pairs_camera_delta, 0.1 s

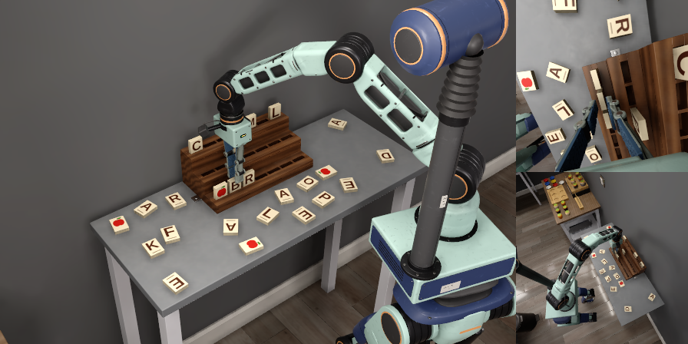R -64 3 1858, 3 79 61, -61 -47 64, 22. Base. Camera 1245, 0 -78 -62

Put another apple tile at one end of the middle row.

position x=+31 y=-23 z=-3 rotation rx=+3.9 ry=+2.9 rz=-3.6 grip=+25
